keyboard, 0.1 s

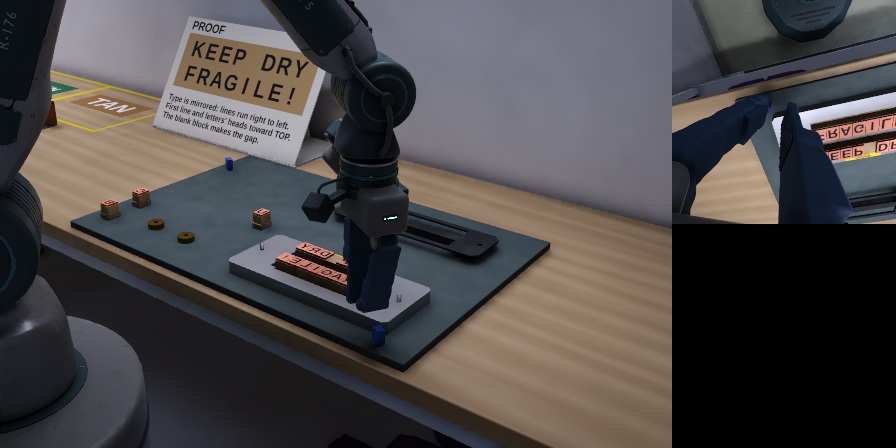R 38 450 794, -1 100 1, -39 -1 92, 19. Base. Camera 523, 1 41 91, 100 -1 0

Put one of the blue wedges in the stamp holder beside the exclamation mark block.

> d1 f2 s2 q1
